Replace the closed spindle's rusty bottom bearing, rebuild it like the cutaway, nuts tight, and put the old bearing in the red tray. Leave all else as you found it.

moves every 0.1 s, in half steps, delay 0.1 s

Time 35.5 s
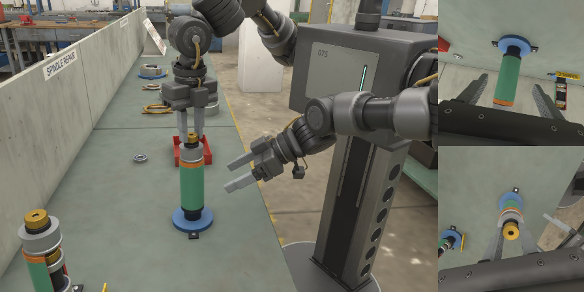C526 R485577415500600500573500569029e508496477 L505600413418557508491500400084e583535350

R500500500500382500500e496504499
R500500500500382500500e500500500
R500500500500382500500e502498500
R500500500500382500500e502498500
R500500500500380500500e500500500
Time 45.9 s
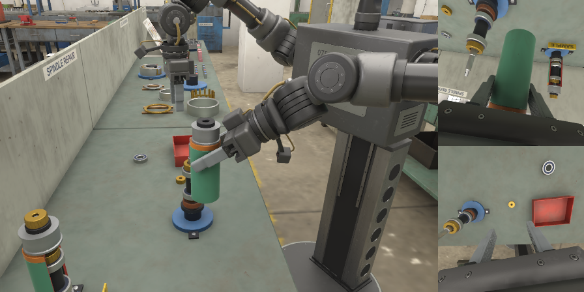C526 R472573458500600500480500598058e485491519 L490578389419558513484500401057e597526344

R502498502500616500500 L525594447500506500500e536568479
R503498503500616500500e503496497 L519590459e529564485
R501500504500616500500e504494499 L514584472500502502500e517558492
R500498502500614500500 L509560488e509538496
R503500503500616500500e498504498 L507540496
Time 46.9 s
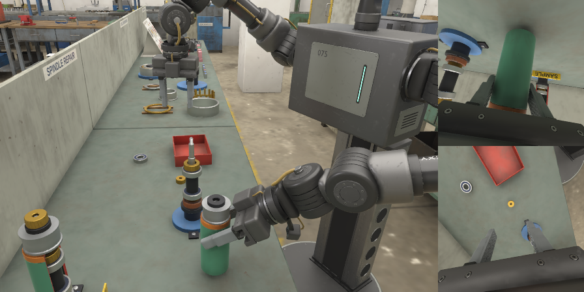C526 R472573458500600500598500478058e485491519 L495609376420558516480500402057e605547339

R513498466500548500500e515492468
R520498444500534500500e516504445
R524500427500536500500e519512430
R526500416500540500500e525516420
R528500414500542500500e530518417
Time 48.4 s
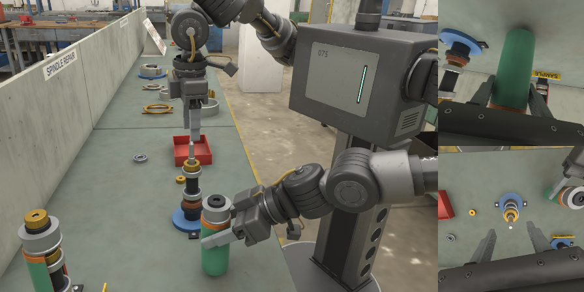C526 R485573415500600500529500404058e506501475 L495609376420558516480500402057e605547339

R502498502500500500500
hold
hold
hold
hold
R501496504 L503490503
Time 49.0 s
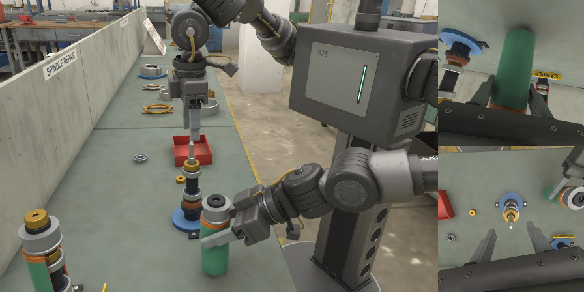C526 R485573415500600500529500404058e505501475 L495609376420558516480500402057e605547339

R501496504
hold
hold
hold
R501512504 L504502501
R503528503 L504510501
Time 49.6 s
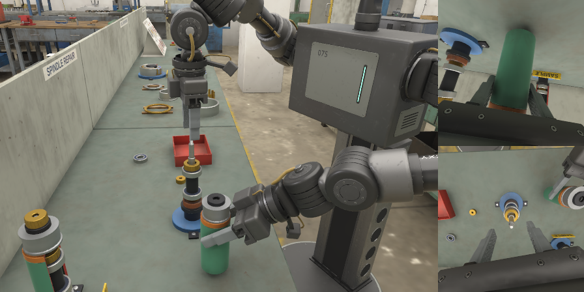C526 R485573415500600500530500404058e505501476 L495608376420558516480500402057e605547339

R502556502 L504514501
R500576500500502500500e459562499 L500512502500500500527
R500578502e456572498
R501564504e467562497 L500500502
R500544502e481542498
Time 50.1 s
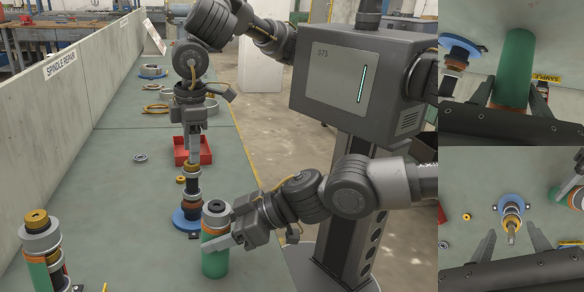C526 R485590416500600500529500404058e497514476 L495611376420557516480500402074e605549339

R502532500
R500516500
hold
hold
R502498500500500500460
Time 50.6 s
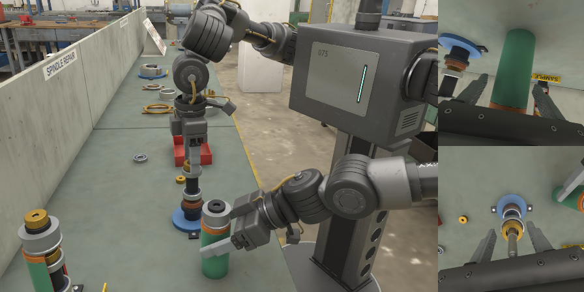C526 R485594416500600500529500404058e495518476 L496612376420558516480500402084e605549339

R502498500500500500460
R502500500500500500460
R500500500500500500460
hold
hold
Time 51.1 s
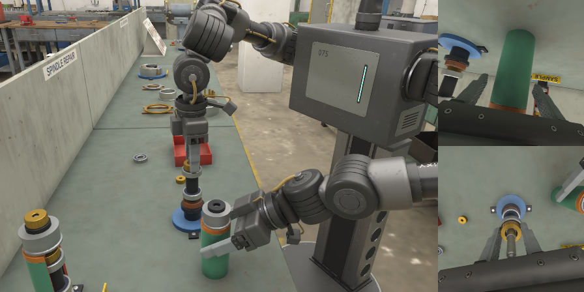C526 R485594415500600500529500404037e495518476 L496612376420558516480500402084e605549339

L502498500
L514498499
L532496495
L559492491
R498500502500492500500 L579488488500500500486
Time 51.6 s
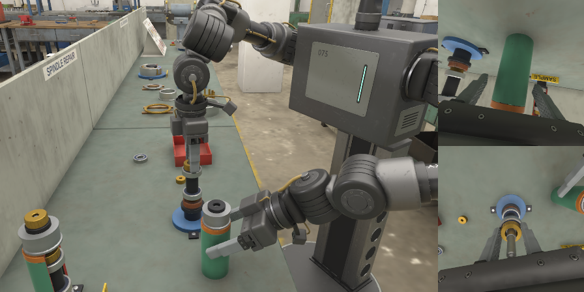C526 R485594415500600500529500404036e495518475 L502611375420558516480500402084e611549338

R498500502500456500500e507476505 L571480517500498498500
R498500502500412500500 L548472551498496492500
R499500504500386500500e515462505 L515468583497496488500
R499500504500378500500 L493466596497494488500
R498500502500380500500 L484466602497494488500e388434532
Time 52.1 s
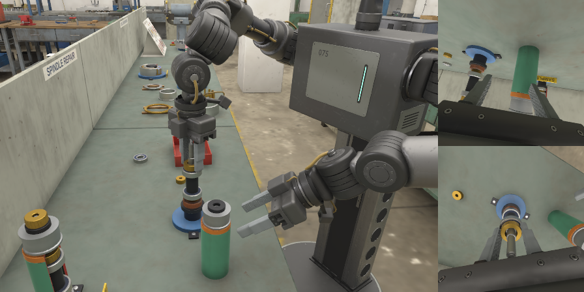C526 R485594415500600500577500436036e497513476 L512606385422562513483500401070e615545337

R500500502500382500500 L484464600497492488500e379420546
R500500502500380500500 L486464600499494486500e373408564
R500500502500380500500 L486470591499494488500e380412577
R500500502500382500500e504490501 L489474570500494490500e411428567
R502500502500382500500e498502500 L494484546e442452550
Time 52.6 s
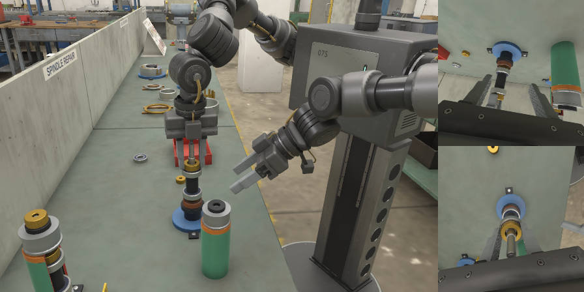C526 R485594415500600500594500533036e501506476 L509597409428569508489500401070e587526349

R502500502500380500500e494504501 L497492523499498496500e471476527
R502500502500380500500e498500502
R505500503500380500500e498502500
R505500503500382500500e498500502 L502498502
R505500503500382500500e500498502
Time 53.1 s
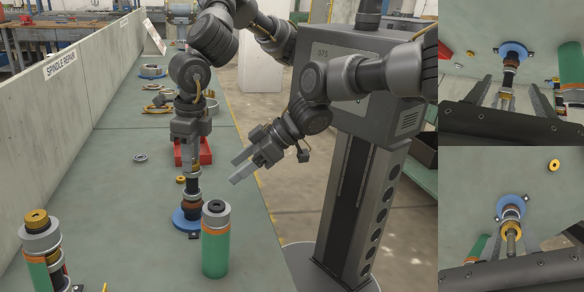C526 R484594415500600500510500599036e501506476 L508596413430571507490500400070e579519356

R505500503500382500500e500498502
R505500505500382500500e497502503
R503500505500380500500e497500503
R503500505500382500500e498498502
R503500505500382500500e498498502
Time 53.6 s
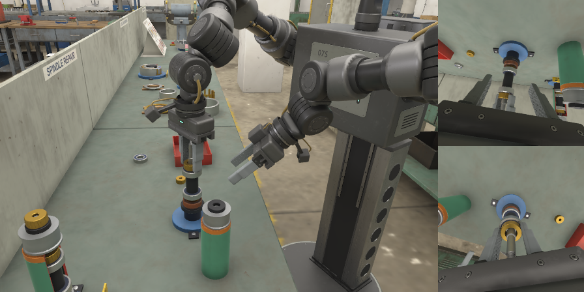C526 R484594415500600500421500561036e501506476 L508596413430571507490500400070e579519356

R503500505500382500500e498500502
R504500507502380500500e500500500
R502500508502380500500e498502500
R502500508502382500500e496502501
R502500508502382500500e500500500
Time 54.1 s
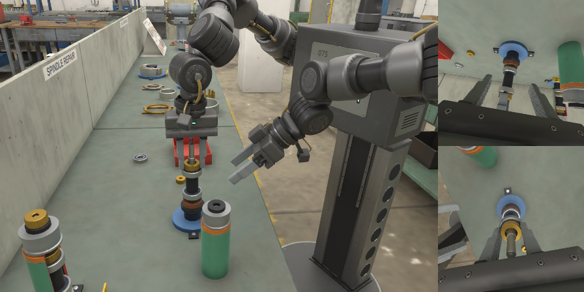C526 R485594415500600499404500473036e501506476 L508596413430571507490500400070e579519356

R501500506502382500500e504498499
R499500506500382500500e502498500
R499500506500382500500
R499500506500382502500
R499500506500384502500
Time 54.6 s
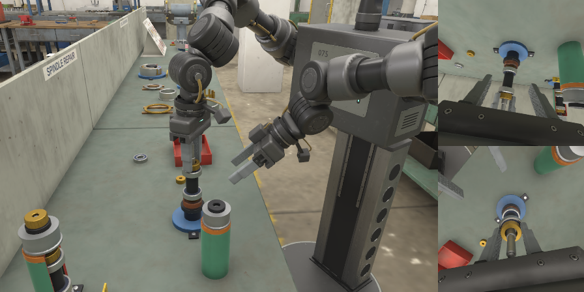C526 R485594415501600499472500404036e501505476 L508596413430571507490500400070e579519356

R499500504500394502500
R499500504500408502500
R499500504500424502500
R499500504500456502500
R499500504500482500500
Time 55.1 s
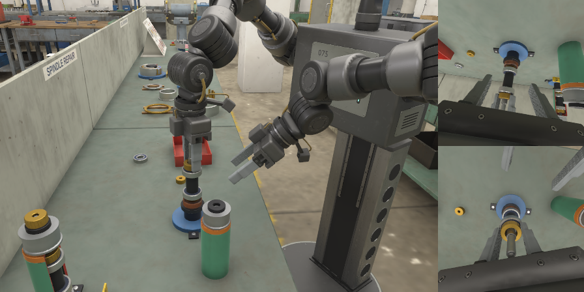C526 R485594415500600500550500413036e506500475 L508596413430571507490500401070e579519356

hold
hold
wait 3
L498502500
hold
hold
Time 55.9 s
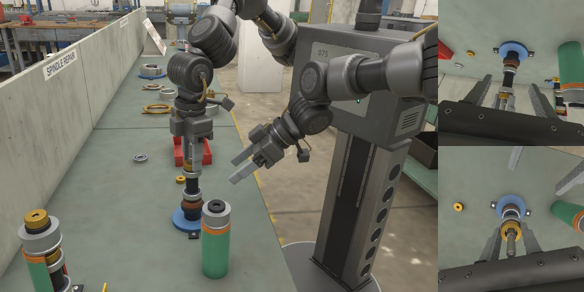C526 R485594415500600500553500415036e508499475 L508596413430571507490500401070e579520356

hold
R498500502500502500514
hold
hold
hold
R502498500500514500500
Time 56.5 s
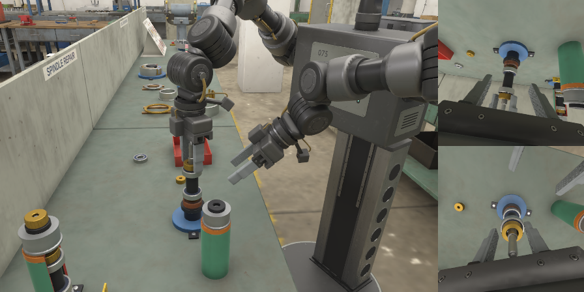C526 R485594416500600500553500415050e508499475 L508596413430571507490500401070e579520356

R502498500500554500500
R500500500500594500500
R498500500500616500500
R500502500500618500500e468536503
R500500500500618500500
